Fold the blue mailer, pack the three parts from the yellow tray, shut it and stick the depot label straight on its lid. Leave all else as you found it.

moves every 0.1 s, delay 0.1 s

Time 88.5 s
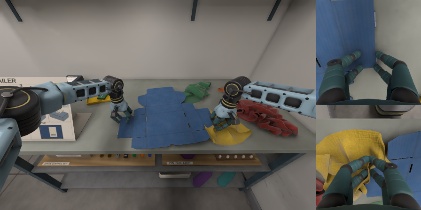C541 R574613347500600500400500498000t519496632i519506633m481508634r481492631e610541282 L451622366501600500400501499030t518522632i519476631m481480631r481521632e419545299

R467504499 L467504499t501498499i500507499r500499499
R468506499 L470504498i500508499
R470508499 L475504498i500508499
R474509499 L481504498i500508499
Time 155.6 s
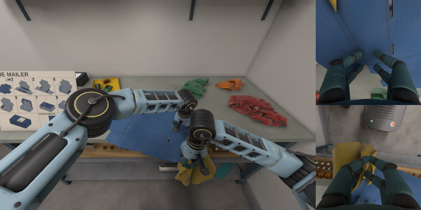C540 R532618305501600500401501490000t519496631i519506633m481495628r481481634e600586283 L536621351515596522418499558024t518520631i519480631m481480632r481520631e464547301

R490501492e498496504
R492501492e500495503
R493500492e501494503
R494500491e501494503 Lt501501501
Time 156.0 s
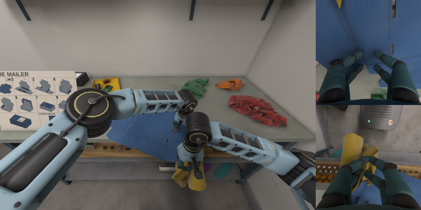C540 R530619303501600500400501494000t519496631i519506633m481495628r481481634e600584284 L536621351514597522418499558023t519520631i519480631m481480632r481520631e465547301

hold
Li500502500
hold
hold
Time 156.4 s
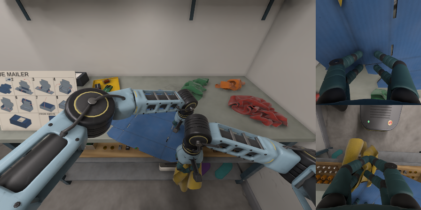C540 R529619302501600500400501494000t519496631i519506633m481495628r481481634e600583285 L536621350514597521418499558023t519519631i519480631m481480632r481520631e465547301

Lt500502501
hold
hold
Lt500503502
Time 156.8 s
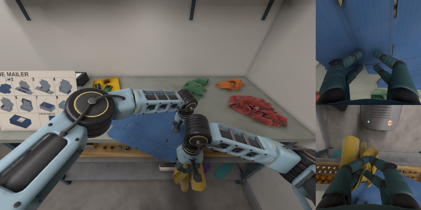C540 R529619302501600500400501494000t519496631i519506633m481495628r481481634e600583285 L536621350514597521418499558023t519520630i519480631m481480632r481520631e464547301

hold
hold
hold
hold
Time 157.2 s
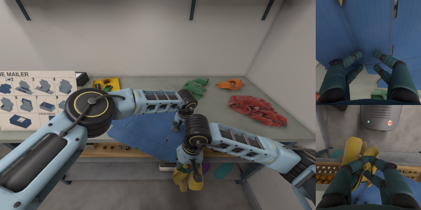C540 R529619302501600500400501494000t519496631i519506633m481495628r481481634e600583285 L536621350514597521418499558023t519519630i519480631m481480632r481520631e465547301

Li500502501
hold
hold
Lt500503503
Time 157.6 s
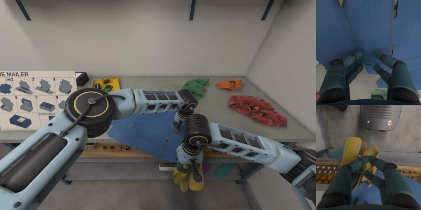C540 R529619302501600500400501494000t519496631i519506633m481495628r481481634e600583285 L536621350514597521418499558023t519520631i519480631m481480632r481520631e465547301

Lt500504503
hold
hold
hold
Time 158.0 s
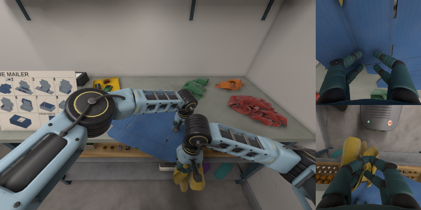C540 R529619302501600500400501494000t519496631i519506633m481495628r481481634e601583285 L536621350514597521418499558023t519519631i519480631m481480632r481520631e465547301

hold
hold
Lt500505502
hold
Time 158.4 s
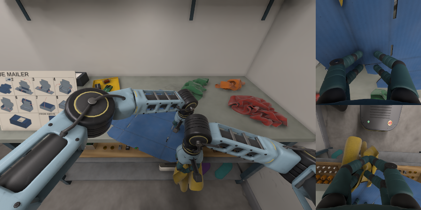C540 R529619302501600500400501494000t519496631i519506633m481495628r481481634e600583285 L536621350514597521418499557023t519519631i519480631m481480632r481520631e465547301

hold
Lt500506502
hold
Lt500506501
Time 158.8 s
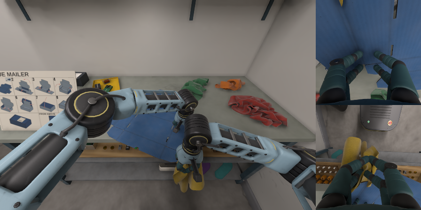C540 R529619302501600500400501494000t519496631i519506633m481495628r481481634e600583285 L536621350514597521418499557023t519519631i519480631m481480632r481520631e465547301

hold
Li500501499
hold
Li500499500
hold
Li500500501
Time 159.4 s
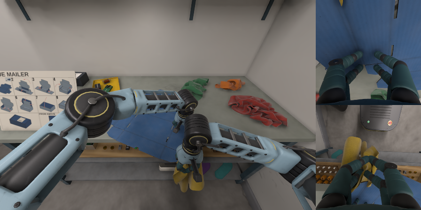C540 R529619302501600500400501494000t519497631i519506633m481495628r481481634e600583285 L536621350514597522418499557023t519519631i519480631m481480632r481520631e465547301

Lt500505503
Rt500525483i500462470m500473478r500545471 L500511502
Ri500461470 L500513502
R498500495 L501515502t501506503
R498501493t500525484
R498502492
R498502490 Li500500501
R497502490 Lt501507503
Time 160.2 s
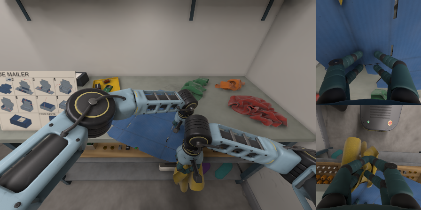C540 R529619301501600501400501494000t519497631i519506633m481495628r481481634e601583284 L536621350514597522418499558023t519519631i519480631m481480632r481520631e465547301

R497502490
R497502492
Li500500502
R499501499r500545471
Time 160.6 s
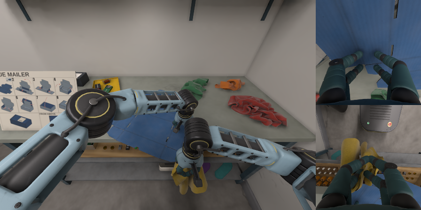C540 R529620299501600500400501493000t519497631i519506633m481495628r481482634e601584285 L536621351514597522418498557023t519520631i519481631m481480632r481520631e465548302

Lt500506503
Li500499501
Li500498501
L500516503
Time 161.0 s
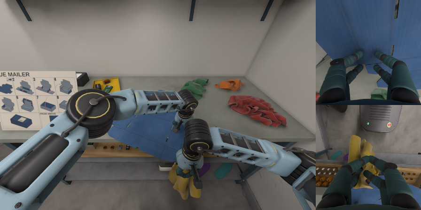C540 R529620299500600500400500493000t519497631i519506633m481495628r481482634e601584285 L536621351514597522418499557023t518520631i519481631m481480632r481520631e465548302

Li500498501
R500501503
R501502504 Li500498501
Lt501506503
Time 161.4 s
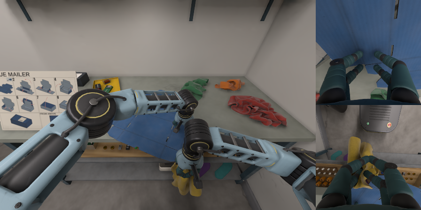C540 R529620299500600500400500493000t519497631i519506633m481495628r481482634e601584285 L536621351514597522418499557023t518520631i519481631m481480632r481520631e465548302

hold
Li500498501
Li500498501
Lt501507503
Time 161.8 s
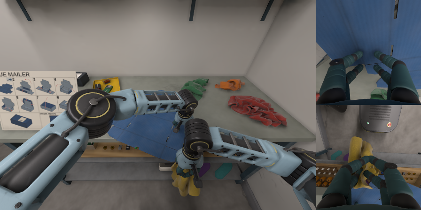C540 R529620299500600500400500493000t519497631i519506633m481495628r481482634e601584285 L536621351514597522418498557023t519520631i519480631m481480632r481520631e465548302

hold
hold
Li500497501
hold
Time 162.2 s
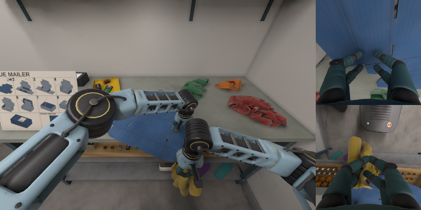C540 R529620299500600500400500493000t519497631i519506633m481495628r481482634e601584285 L536621351514597522418498557023t519520631i519480631m481480632r481520631e465548302

hold
Lt501508503
hold
hold
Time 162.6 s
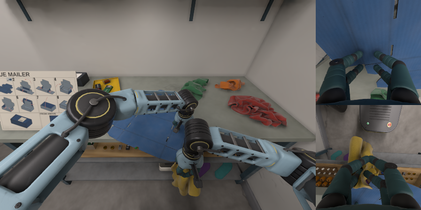C540 R529620299500600500400500493000t519497631i519506633m481495628r481482634e601584285 L536621351514597522418498557023t519519631i519480631m481480632r481520631e465548302

hold
hold
Lt501508502
Lt501509502
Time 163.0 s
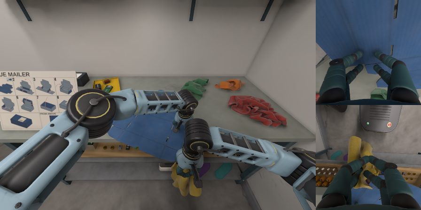C540 R529620299500600500400500493000t519497631i519506633m481495628r481482634e601584285 L536621351514597522418498557023t519519631i519480631m481480632r481520631e465548302

hold
hold
Li500496501
hold
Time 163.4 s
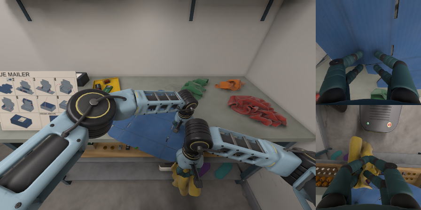C540 R529620299500600500400500493000t519497631i519506633m481495628r481482634e601584285 L536621351514597522418499557023t519520631i519481631m481480632r481520631e465548302

hold
R500501502
Lt500508503i500496501
Li500495502
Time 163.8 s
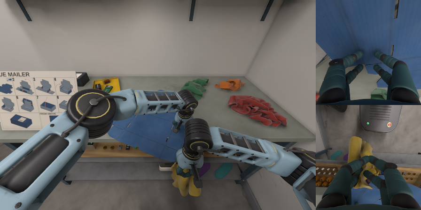C540 R529620299500600500400500493000t519497631i519506633m481495628r481482634e601584285 L536621351514597522418498557023t519520631i519481630m481480632r481520631e465548302

Lt500508504
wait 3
Lt501509503
hold
hold
R507496497494499500500e506492500 L501513503
R513491492488498499500 L500511503t501509503
R516488487484497499500 L500508503
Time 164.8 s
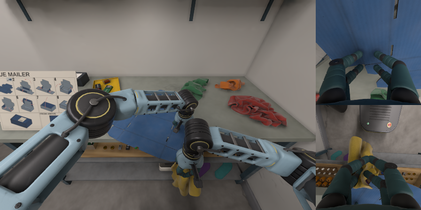C540 R530619298500600497400500493000t519497631i519506633m481495628r481482634e603582285 L536621351514597522418498557023t519519631i519480631m481480632r481520631e465548302

R517487485483495498500 L500506502t501510503
R531490484484491498500
R548492485486488498500 L500506502t500510503
R563493486491488498500
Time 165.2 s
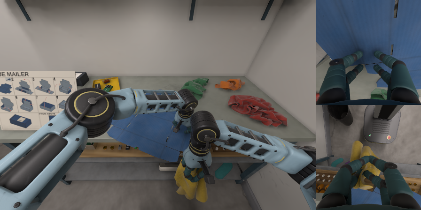C540 R538615292503598479401500486000t519497631i519506633m481495628r481482634e608579280 L536620351514596522418499557023t519519631i519480631m481480632r481520631e465547301

R570492489497490499500
R573492494505493500500 Lt499510502
R573490498511496502500
R572487502515498503500
